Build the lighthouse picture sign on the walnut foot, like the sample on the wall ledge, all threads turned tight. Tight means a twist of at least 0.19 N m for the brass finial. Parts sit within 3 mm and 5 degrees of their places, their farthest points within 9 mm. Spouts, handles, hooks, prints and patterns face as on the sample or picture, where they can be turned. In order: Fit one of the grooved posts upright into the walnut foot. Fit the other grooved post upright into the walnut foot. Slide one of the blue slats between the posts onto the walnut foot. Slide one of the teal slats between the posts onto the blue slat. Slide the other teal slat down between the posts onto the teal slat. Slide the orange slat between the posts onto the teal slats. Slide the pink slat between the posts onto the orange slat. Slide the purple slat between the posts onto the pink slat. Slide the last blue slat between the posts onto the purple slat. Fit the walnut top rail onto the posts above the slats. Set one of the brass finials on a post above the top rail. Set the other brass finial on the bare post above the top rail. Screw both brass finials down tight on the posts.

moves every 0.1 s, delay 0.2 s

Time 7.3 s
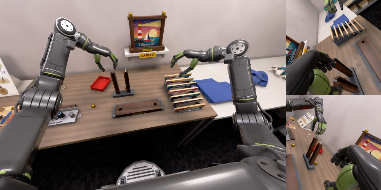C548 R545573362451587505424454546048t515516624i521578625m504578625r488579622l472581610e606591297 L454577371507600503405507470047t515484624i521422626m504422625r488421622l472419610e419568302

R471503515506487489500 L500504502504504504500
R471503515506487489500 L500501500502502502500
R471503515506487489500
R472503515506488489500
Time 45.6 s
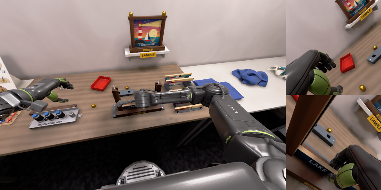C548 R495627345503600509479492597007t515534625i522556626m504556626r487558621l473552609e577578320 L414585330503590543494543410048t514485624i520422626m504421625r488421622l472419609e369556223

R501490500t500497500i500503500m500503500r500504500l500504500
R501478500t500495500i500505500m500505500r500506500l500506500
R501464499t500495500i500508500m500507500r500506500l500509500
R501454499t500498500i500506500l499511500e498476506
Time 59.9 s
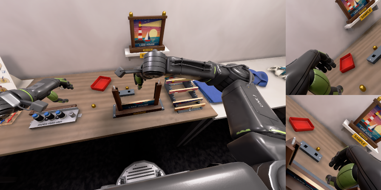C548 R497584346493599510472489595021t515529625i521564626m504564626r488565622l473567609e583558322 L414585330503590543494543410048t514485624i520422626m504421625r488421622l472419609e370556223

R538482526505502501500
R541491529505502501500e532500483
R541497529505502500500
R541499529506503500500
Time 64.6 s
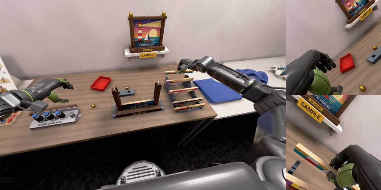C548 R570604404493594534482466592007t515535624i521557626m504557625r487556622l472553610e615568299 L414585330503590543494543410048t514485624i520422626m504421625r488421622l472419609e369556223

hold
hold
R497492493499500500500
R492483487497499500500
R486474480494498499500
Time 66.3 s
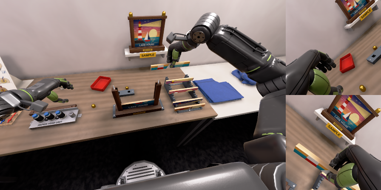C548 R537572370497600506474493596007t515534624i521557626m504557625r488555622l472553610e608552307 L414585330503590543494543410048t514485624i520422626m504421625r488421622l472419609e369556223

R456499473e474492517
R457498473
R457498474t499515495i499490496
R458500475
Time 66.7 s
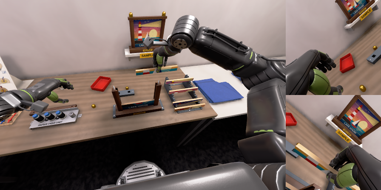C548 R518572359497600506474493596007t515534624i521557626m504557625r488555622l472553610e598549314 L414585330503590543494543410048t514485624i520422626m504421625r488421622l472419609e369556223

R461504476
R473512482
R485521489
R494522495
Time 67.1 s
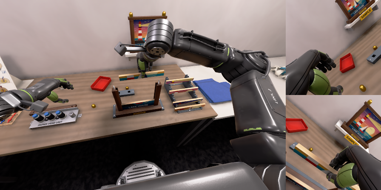C548 R499572348498600507475493596007t515534624i521556626m504557625r488555622l472553610e582546321 L414585330503590543494543410048t514485624i520422626m504421625r488421622l472419609e369556223

R499517498
R502508499
R502502499
Re501498500
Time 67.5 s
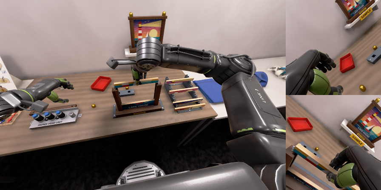C548 R495581345497600506474493596007t515534624i521556626m504557625r488555622l472553610e578550323 L414585330503590543494543410048t514485624i520422626m504421625r488421622l472419609e369556223

hold
hold
hold
hold
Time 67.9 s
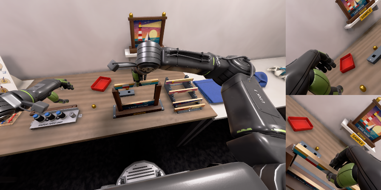C548 R495582345497600506474493596007t515534624i521556626m504557625r488555622l472553610e579551323 L414586330503590543494543410048t514485624i520422626m504421625r488421622l472419609e370556223

hold
R502498499
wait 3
R501502499
R501505499500500501500
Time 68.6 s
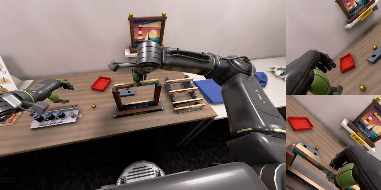C548 R495582345497600506474493596007t515534624i521556626m504557625r488555622l472553610e579551323 L414586330503590543494543410048t514485624i520422626m504421625r488421622l472419609e369556223

R501507499
R502507499
R502504499
hold
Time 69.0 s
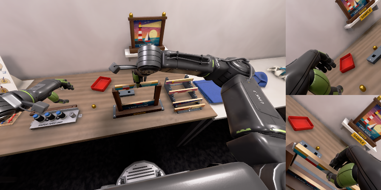C548 R495585345497600506474493596007t515534624i521556626m504557625r488555622l472553610e579552323 L414586330503590543494543410048t514485624i520422626m504421625r488421622l472419609e369556223

R501499499t498514495m500498499r500496498
hold
R501500499
R501508499
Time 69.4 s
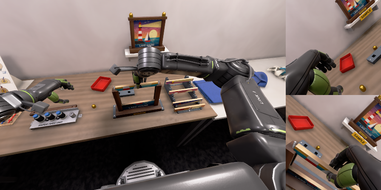C548 R495586345497600506474493596007t515534624i521556626m504557625r487555622l472553610e580553323 L414586330503590543494543410048t514485624i520422626m504421625r488421622l472419609e369556223

R501518499
R502528499
R502535499e501516499
R501540500
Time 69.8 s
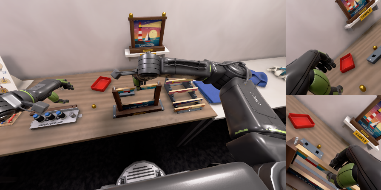C548 R495592345497600506475493596008t514534624i521556626m504556625r487555622l472553610e580555323 L414586330503590543494543410048t514485624i520422626m504421625r488421622l472419609e369556223

R501539499
R501531499
R501525499
R501518499
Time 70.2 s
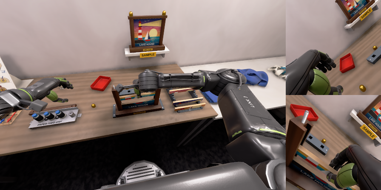C548 R495607345497600506475493596008t514534624i521556626m504556625r487555622l472553610e581563322 L414584330503590543494543410048t514485624i520422626m504421625r488421622l472419609e369556223

R501512499t499511497i499493498m500499500r501498499
R501506500500501500500t500504499i500498499r500499500
Rt500499500i500501500m500501500r500501500l500501500
R501490499t500497500i500503500m500503500r500503500l500504500
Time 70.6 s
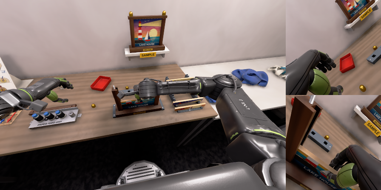C548 R495615345497600506475493597008t514534625i521556626m504557625r488555622l472553610e581568321 L414584330503590543494543410048t514485624i520422626m504421625r488421622l472419609e369556223

R501476499t500495500i500505500m500506500r500505500l500506500e500485502
R502462499t500495499i500508499m500506500r500509500l500512500e498475503
R502453499t500498499i500506499
R504448498i500503500m500502500l500507500
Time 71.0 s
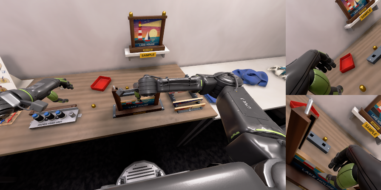C548 R495609345497600506475493597016t514529625i521560626m504561625r487559622l472558610e581566322 L414585330503590543494543410048t514485624i520422626m504421625r488421622l472419609e369556223

R507446499501500500500t501501500r500501500
R517449499502500500500
R528455499503501501500
R541467498505501501500e535486484
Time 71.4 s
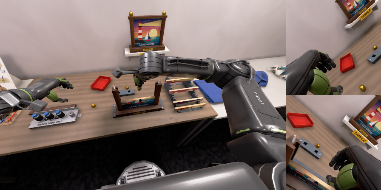C548 R497586345497600507475492597021t515528624i521565625m504564625r487565622l472567610e581554322 L414584330503590543494543410048t514485624i520422626m504421625r488421622l472419609e370556223

R549480498506501501500e546493477
R554489498507502501500
R555497498507502501500
R554500498507502501500
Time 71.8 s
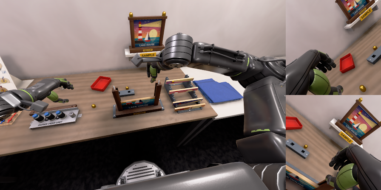C548 R515574345495599515477484596021t515529624i521565625m504564625r487565622l472567610e596548315 L414585330503590543494543410048t514485624i520422626m504421625r488421622l472419609e369556223

R554502498506502501500
R554506498506501501500
R554512498506501501500
R550520499505502501500
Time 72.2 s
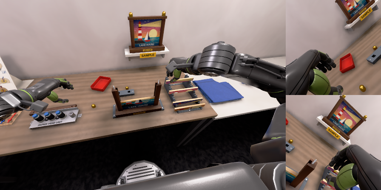C548 R539575345494596526480474594021t515529624i521565625m504564625r487565622l472567610e618553297 L414585330503590543494543410048t514485624i520422626m504421625r488421622l472419609e369556223

R545528499504501501500
R539536499
R534541499501501500500
R529544500501501500500
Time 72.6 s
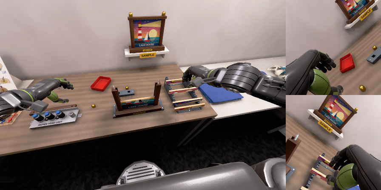C548 R560585346493594532482467593021t515529624i521565625m504564625r487565622l472567610e632556270 L413585330503590543494543410048t514485624i520422626m504421625r488421622l472419609e369556223

R526547500
R525547500
R524547500
R521544499
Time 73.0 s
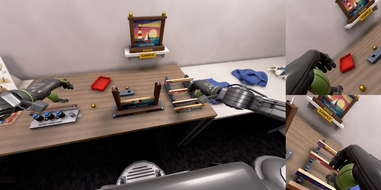C548 R572605346493594533483466592021t515529624i521565625m504564625r487565622l472567610e635554256 L413585330503590543494543410048t514485624i520422626m504421625r488421622l472419609e369556223

R518539499
R510530499
R503519500
R500509500
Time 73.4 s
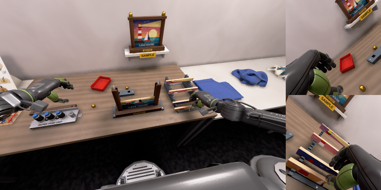C548 R581624346493594533483466593021t515529624i521565625m504564625r487565622l472567610e635554255 L413585330503590543494543410048t514485624i520422626m504421625r488421622l472419609e369556223

hold
hold
hold
hold
hold
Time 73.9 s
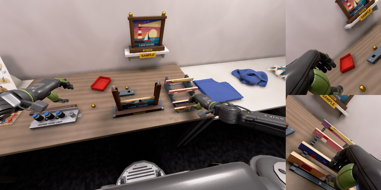C548 R581628346493594533483466592021t515529624i521565625m504564625r487565622l472567610e635555257 L413585330503590543494543410048t514485624i520422626m504421625r488421622l472419609e369556223

R499499501
hold
R499499500
hold
hold
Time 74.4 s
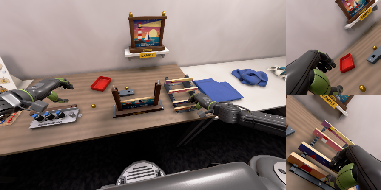C548 R581628346493594534483466592021t515529624i521565625m504564625r487565622l472567610e635556257 L413585330503590543494543410048t514485624i520422626m504421625r488421622l472419609e369556223

R500507499
R500515499t500504500i500495500m500496500r500495500l500494500
R500517499
R501514500t500504500i500494499m500496500r500494500l500494499
R500507500t500503500i500494499m500495500r500494500l500493499
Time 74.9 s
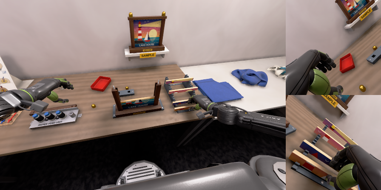C548 R581631346493594534483466592019t515529624i521564626m504563625r487564622l472566610e635557259 L413585330503590543494543410048t514485624i520422626m504421625r488421622l472419609e369556223

R500502499t500503500i500495500r500494500
Rt500498500i500500501m500495500r500499499l500495500
Rt500501500m501500500r500498499
Rt500507498i500498498m500500499
